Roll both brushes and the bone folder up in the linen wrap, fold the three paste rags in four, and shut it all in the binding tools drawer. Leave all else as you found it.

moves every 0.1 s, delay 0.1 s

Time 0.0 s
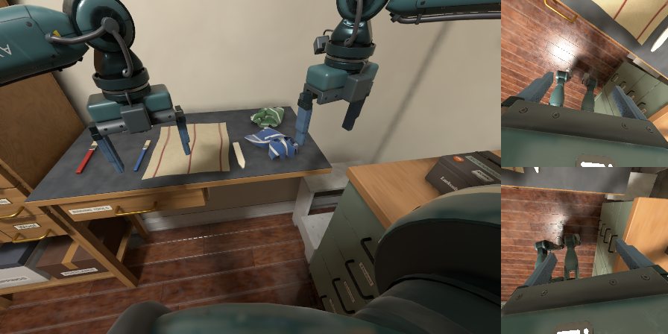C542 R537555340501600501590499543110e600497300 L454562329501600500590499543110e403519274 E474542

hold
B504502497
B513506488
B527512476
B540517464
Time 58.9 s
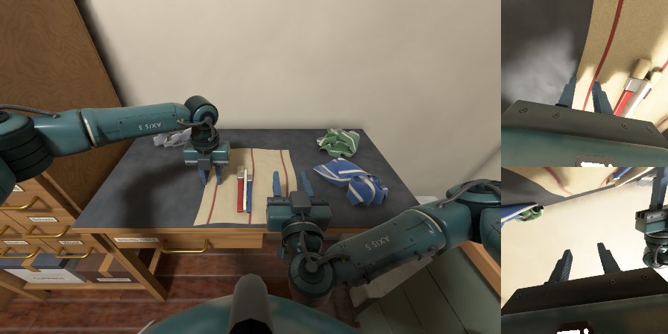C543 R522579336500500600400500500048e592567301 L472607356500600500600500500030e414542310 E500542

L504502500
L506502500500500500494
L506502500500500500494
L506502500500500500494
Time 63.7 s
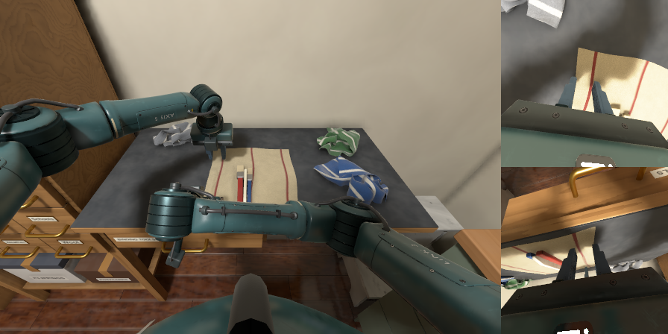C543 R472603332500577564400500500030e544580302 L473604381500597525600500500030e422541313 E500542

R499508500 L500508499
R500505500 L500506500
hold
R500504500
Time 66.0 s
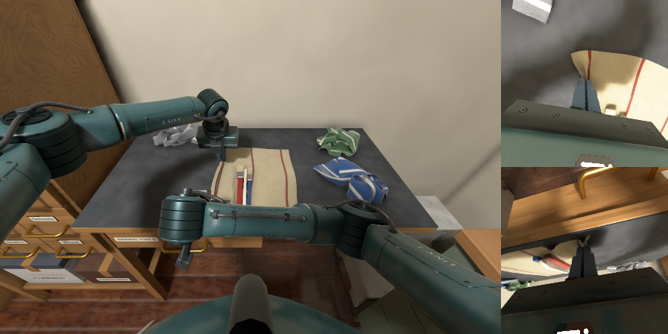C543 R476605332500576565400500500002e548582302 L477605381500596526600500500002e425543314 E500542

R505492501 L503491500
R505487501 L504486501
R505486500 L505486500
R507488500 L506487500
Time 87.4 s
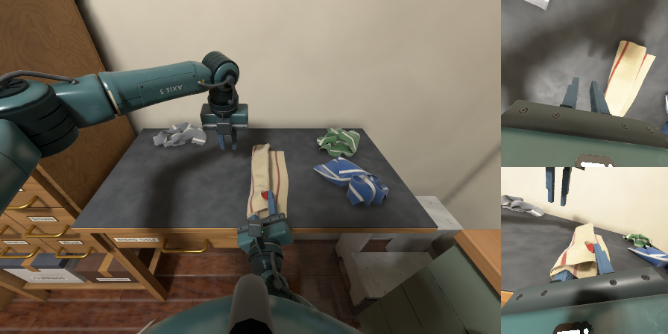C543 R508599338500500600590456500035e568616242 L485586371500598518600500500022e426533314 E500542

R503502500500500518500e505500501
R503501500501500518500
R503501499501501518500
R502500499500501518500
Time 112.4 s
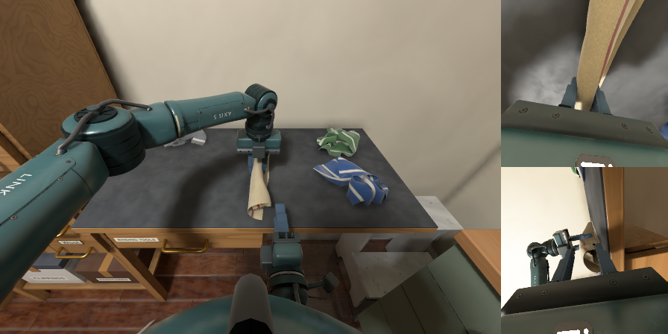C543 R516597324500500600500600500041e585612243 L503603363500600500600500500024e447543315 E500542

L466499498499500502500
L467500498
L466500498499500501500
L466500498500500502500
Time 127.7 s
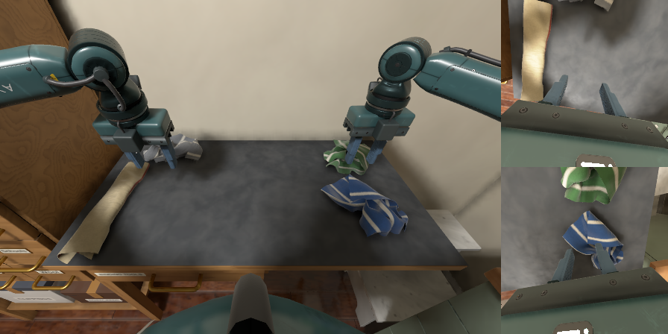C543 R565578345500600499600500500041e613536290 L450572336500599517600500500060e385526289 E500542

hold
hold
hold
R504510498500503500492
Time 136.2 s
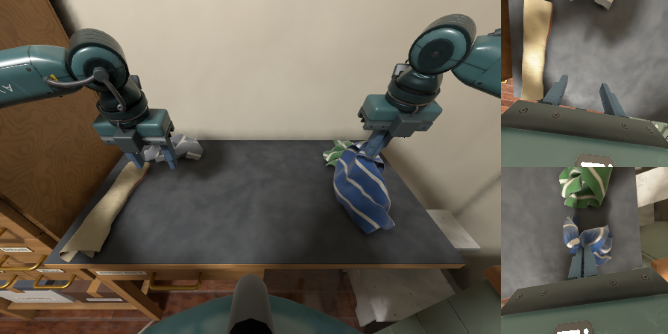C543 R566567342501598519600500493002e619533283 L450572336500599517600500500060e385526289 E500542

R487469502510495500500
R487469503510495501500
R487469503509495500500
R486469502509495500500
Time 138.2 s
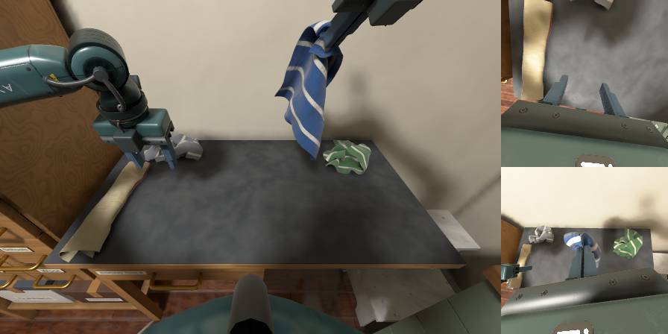C543 R532516346482571568597500526002e605514292 L450572336500599517600500500060e385526289 E500542

hold
hold
hold
hold
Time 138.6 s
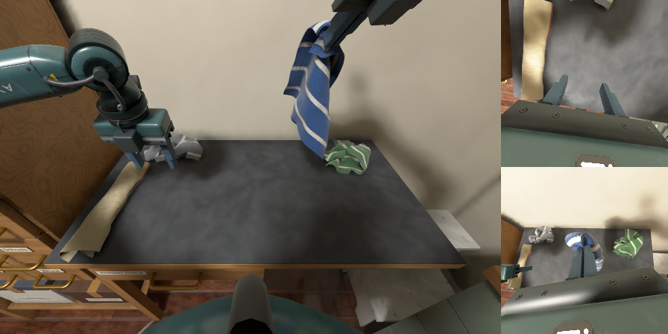C543 R532516346482571568597500526002e605514293 L450572336500599517600500500060e385526289 E500542

hold
hold
hold
hold
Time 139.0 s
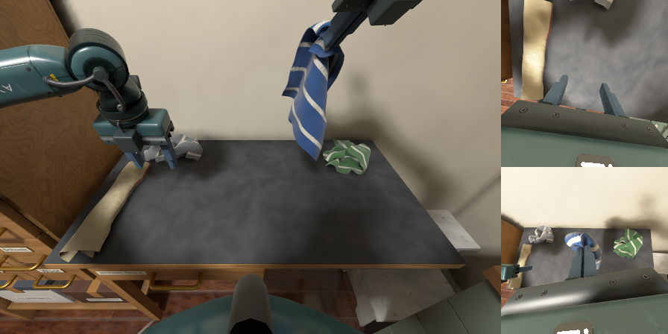C543 R532516346482571568597500526002e605514292 L450572336500599517600500500060e385526289 E500542

hold
hold
hold
hold
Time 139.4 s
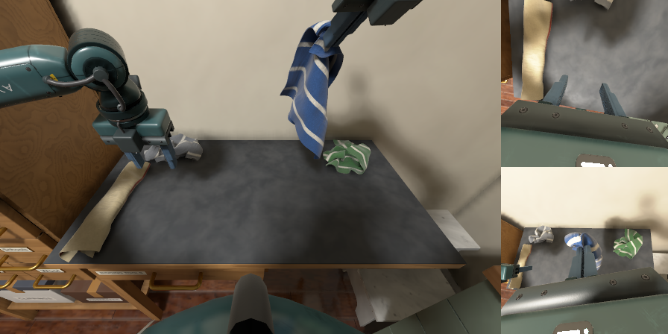C543 R532516346482571568597500526002e605514292 L450572336500599517600500500060e385526289 E500542

hold
hold
hold
hold
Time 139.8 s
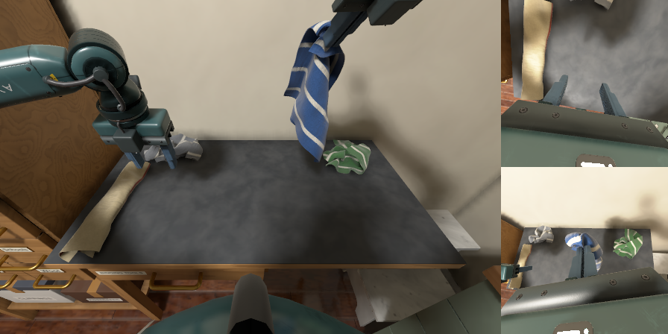C543 R532516346482571568597500526002e605514292 L450572336500599517600500500060e385526289 E500542

hold
hold
hold
hold
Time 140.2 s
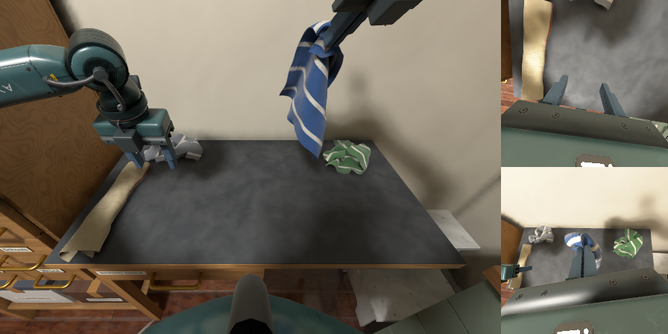C543 R532516346482571568597500526002e605514292 L450572336500599517600500500060e385526289 E500542

hold
hold
hold
hold
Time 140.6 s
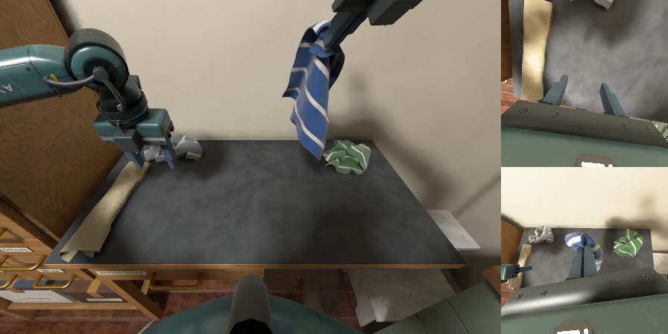C543 R532516346482571568597500526002e605514292 L450572336500599517600500500060e385526289 E500542

hold
hold
hold
hold
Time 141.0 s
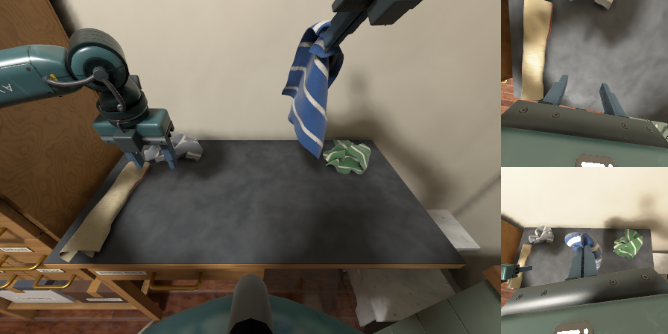C543 R532516346482571568597500526002e605514292 L450572336500599517600500500060e385526289 E500542

hold
hold
hold
hold
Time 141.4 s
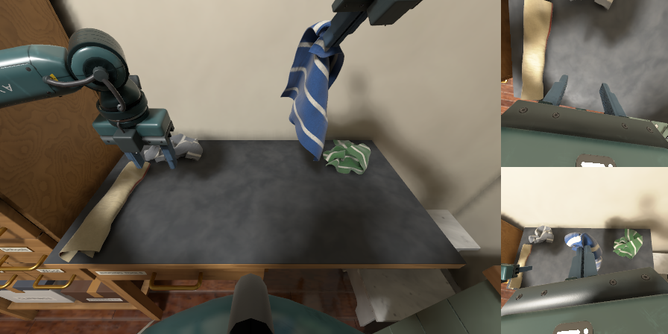C543 R532516346482571568597500526002e605514292 L450572336500599517600500500060e385526289 E500542

hold
hold
hold
hold
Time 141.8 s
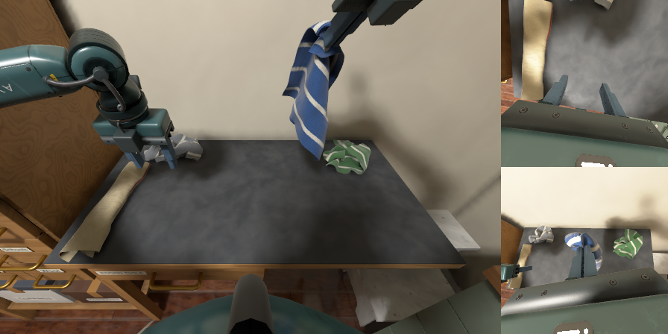C543 R532516346482571568597500526002e605514292 L450572336500599517600500500060e385526289 E500542

hold
hold
L505496505496495498510
L510491509491490496500
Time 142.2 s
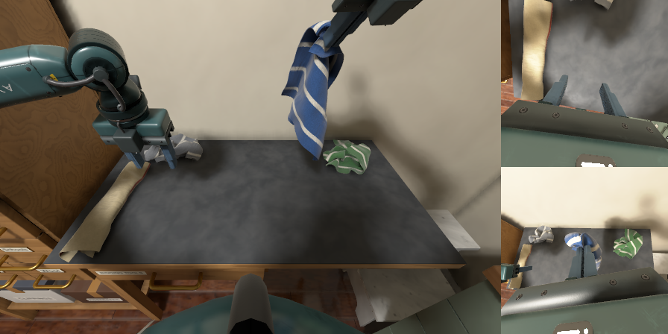C543 R532516346482571568597500526002e605514292 L450572336500599517600500500060e385526289 E500542

L513489512489487495500
L513489512489487495500
L513489512489487495500
L512489512489488495500
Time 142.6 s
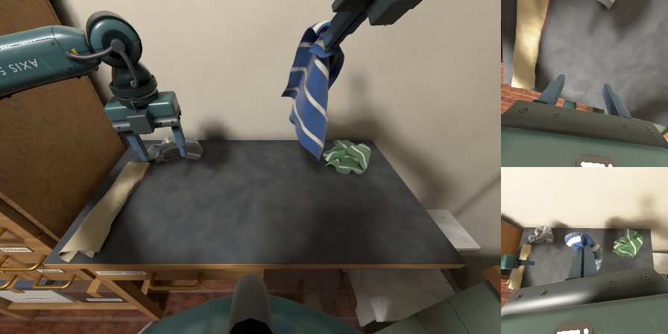C543 R532516346482571568597500526002e605514292 L454568340505600503599495516070e392524295 E500542

L512489512489487495500
L513489511489487494500
L514489511489487495500
L513489512489488495500
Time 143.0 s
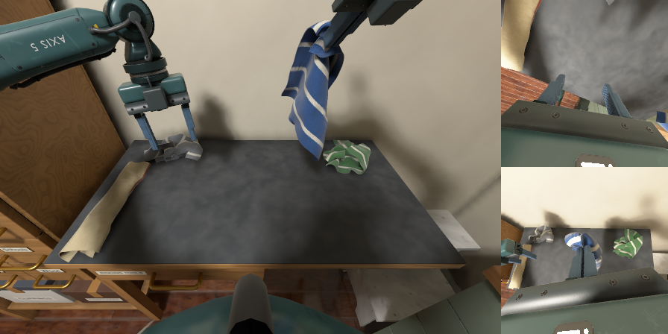C543 R532516346482571568597500526002e605514292 L460563345513598488593492535070e399524301 E500542

L513488513489488495500
L513488513490487495500
L514488512490487495500
L514488512489487495500
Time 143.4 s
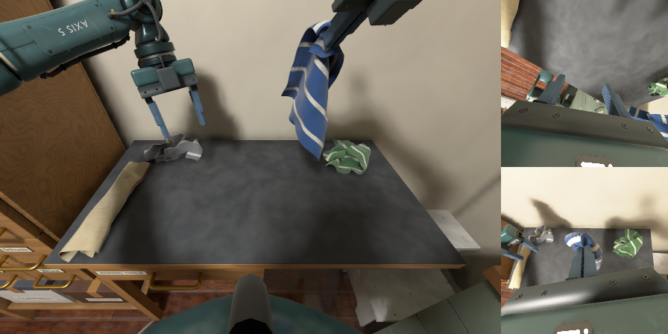C543 R532516346482571568597500526002e605514292 L465558350524594476584492553070e408523305 E500542

L514488513489487495500
L513488513489487495500
L513488513489488495500
L514488512490488494500
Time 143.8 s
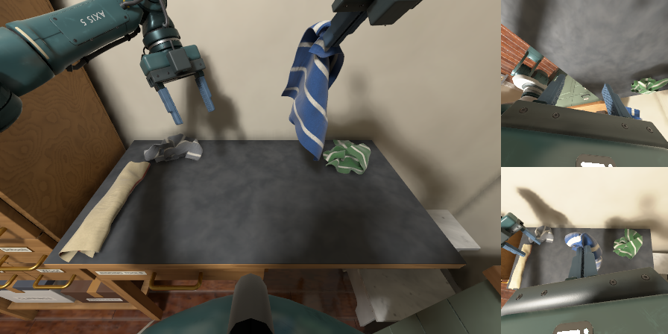C543 R532516346482571568597500526002e605514292 L471553356536587467573497569070e417523309 E500542

L517490509492488491500
L519493506494488489500
L520495505496488488500
L520496505496488487500
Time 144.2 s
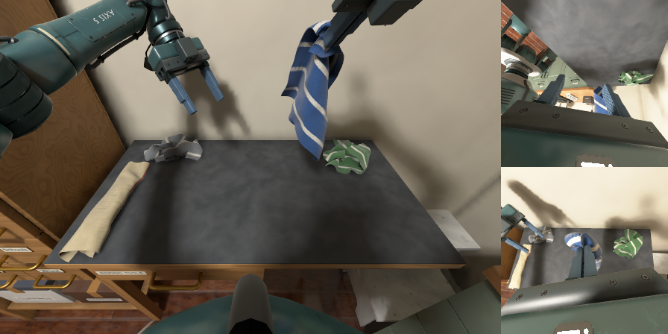C543 R532516346482571568597500526002e605514293 L478549360552577464560498580070e423525312 E500542

L519495505496489487500
L519495505495489487500
L520495505496489487500e488510497
L519495505496488486500
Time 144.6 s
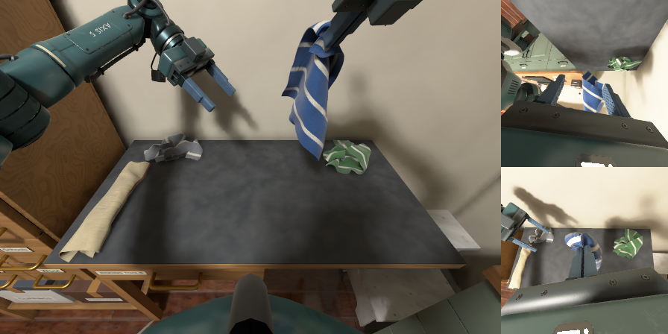C543 R532516346482571568597500526002e605514292 L486547362570564469545494589070e419530311 E500542

L518494505496488487500
L518494506495488487500
L519494506495489487500
L519494506495489486500
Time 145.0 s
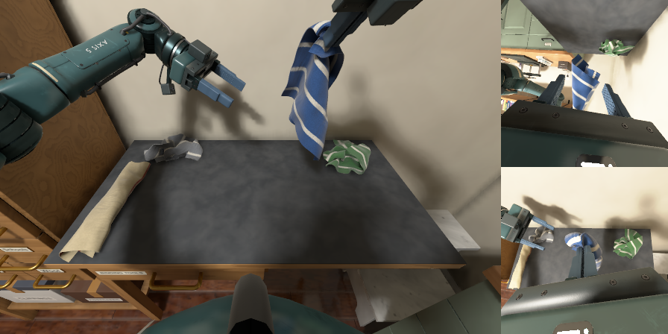C543 R532516346482571568597500526002e605514292 L494544364585547479528493596070e414535310 E500542

L518494505496489487500
L517494506496488487500
L517494506496488487500
L516494506495489488500
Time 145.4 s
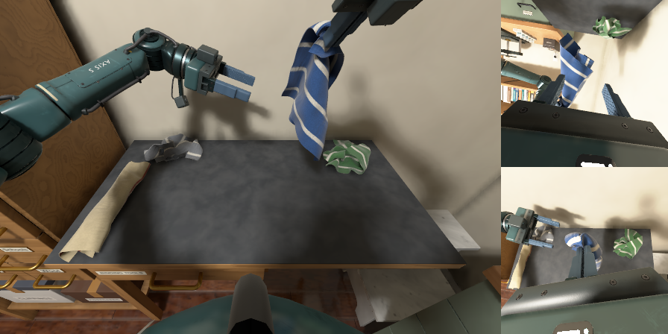C543 R532516346482571568597500526002e605514292 L501542366595529491511496599070e410542309 E500542

L510496504497494492500
hold
hold
L500501499500500500500
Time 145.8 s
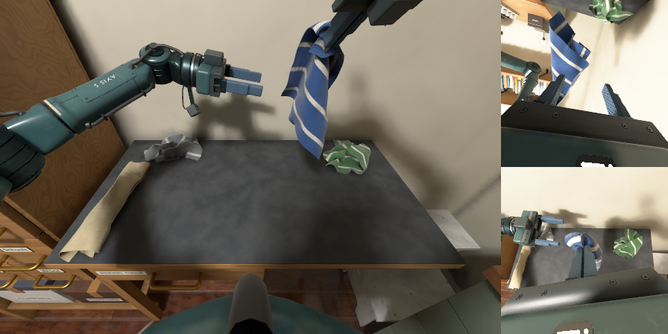C543 R532516346482571568597500526002e605514292 L506540368598517499501500600070e409546308 E500542

hold
hold
L508500497500500500497
L515500495
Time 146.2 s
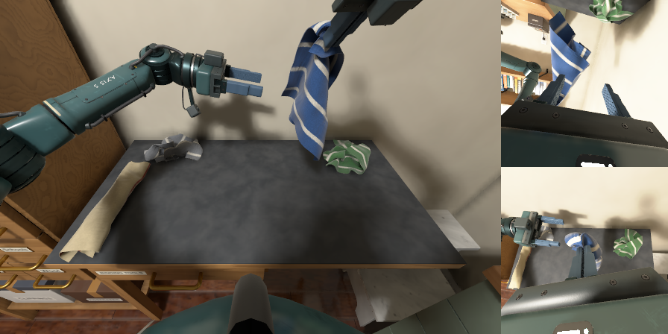C543 R532516346482571568597500526002e605514292 L506540368599517500500500600070e409546308 E500542

L520500493
L519500493500500500497
L515501496
L512501498500500500497
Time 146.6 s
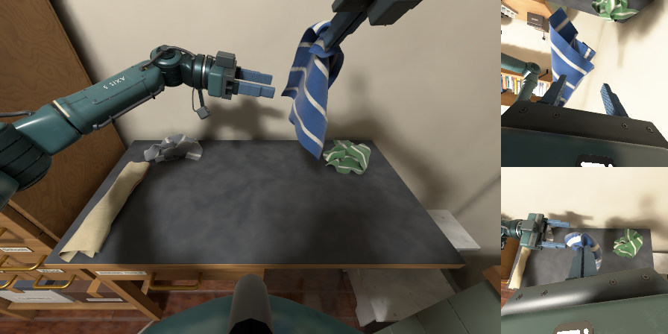C543 R532516346482571568597500526002e605514292 L513540365599517499500500600064e411546309 E500542

L510502500
L510502500500500500497
L511502500
L511502500500500500497
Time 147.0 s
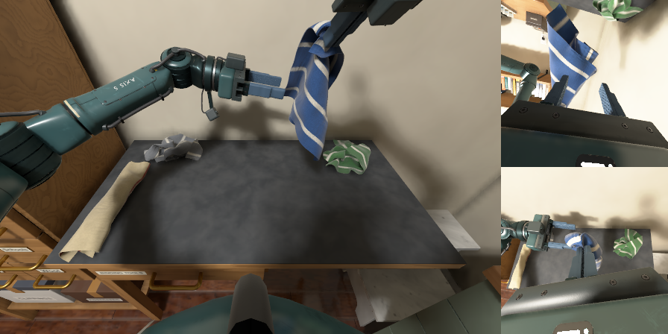C543 R532516346482571568597500526002e605514292 L517541365598517499501500600058e414546310 E500542

L510502500
L509502500500500500497e505496502
L506501500e503497501
L502499500500499500497
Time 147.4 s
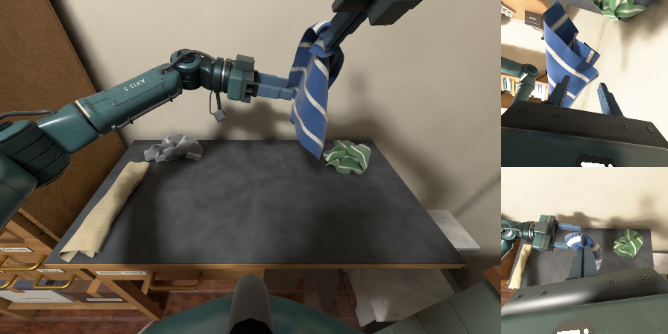C543 R532516346482571568597500526002e605514292 L522542365598517499501500600052e417546311 E500542

L500500500
L500500500500500500497
hold
hold
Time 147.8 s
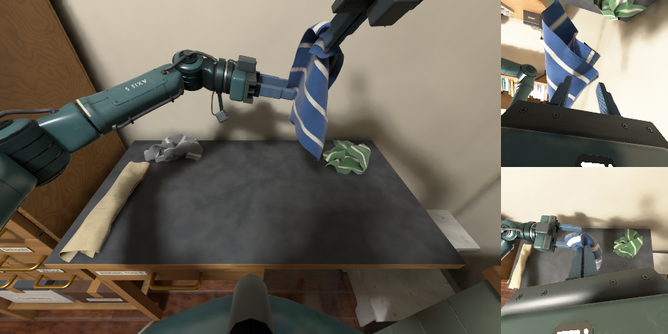C543 R532516346482571568597500526002e605514292 L522542365598517500500500600046e417546311 E500542

L500500500500500500494
hold
L500500500500500500494
hold
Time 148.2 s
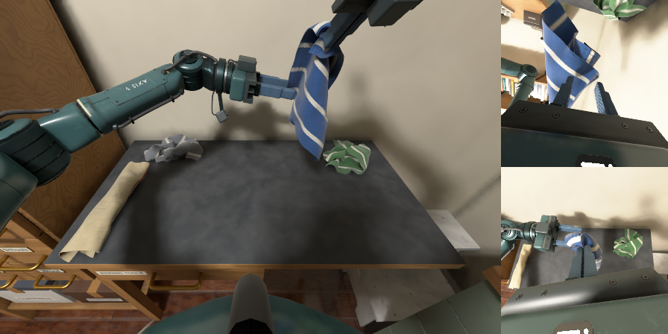C543 R532516346482571568597500526002e605514292 L523542365598517500500500600040e417546311 E500542

L500500500500500500494
hold
L500500500500500500494
hold
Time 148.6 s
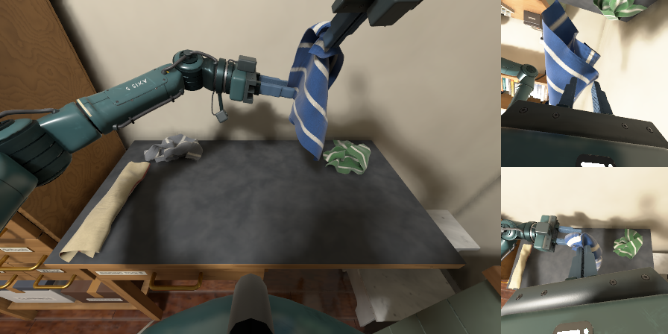C543 R532516346482571568597500526002e605514292 L523542365598517500500500600028e417546311 E500542

L500500500500500500494
hold
L500500500500500500494
hold
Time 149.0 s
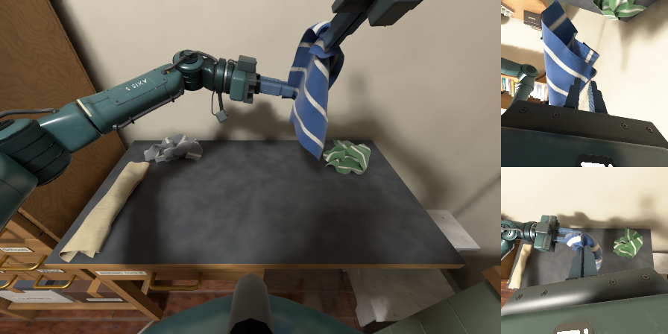C543 R532516346482571568597500526002e605514292 L523542365598517500500500600016e417546311 E500542

L500500500500500500497
hold
L500500500500500500497
hold
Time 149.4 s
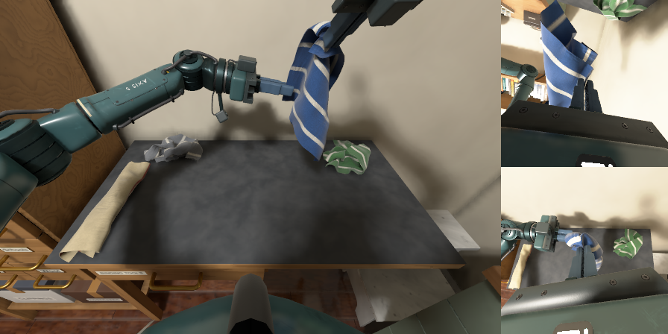C543 R532516346482571568597500526002e605514292 L523542365598517500500500600005e417546311 E500542

hold
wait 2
L500500500500500500504
hold
hold
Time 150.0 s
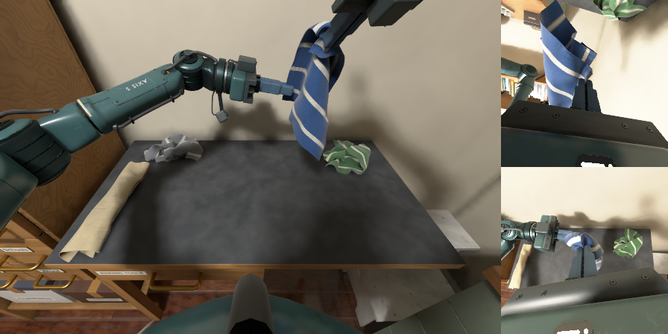C543 R532516346482571568597500526002e605514292 L523542365598517500500500600002e417546311 E500542

hold
hold
hold
hold
hold
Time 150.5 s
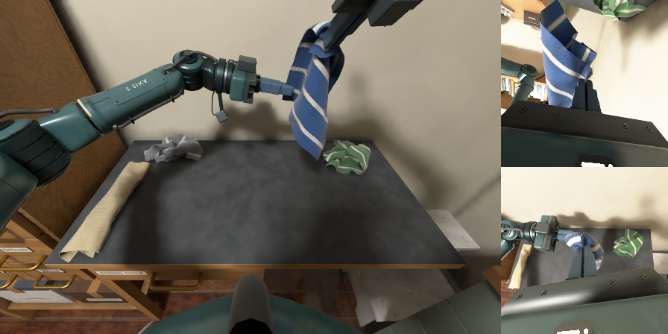C543 R532516346482571568597500526002e605514292 L523542365598517500500500600002e417546311 E500542

R495502497499496499500 L491499495500500504500
R489504494498492497500 L482499490500500507500
R485505493497489496500e496497502 L476498488500500509500
R485505493497489496500e496497502 L477499488500500509500
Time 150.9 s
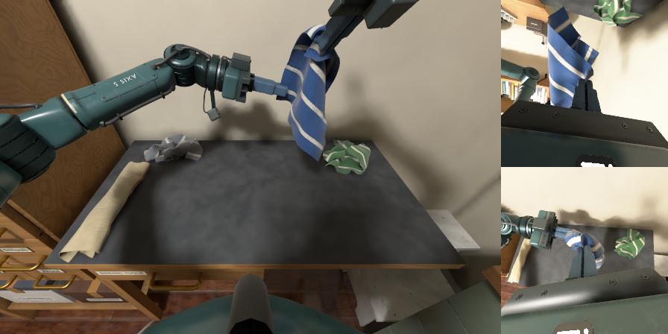C543 R529517345479572566594498533002e604514293 L518542362597524500500500600002e414543310 E500542

R487506493497490497500e495500504 L478499488500500510500
R487506493497490497500 L478499488500500510500
R487506493497489497500 L477498488500500509500
R487505493497489496500 L477498488500501509500
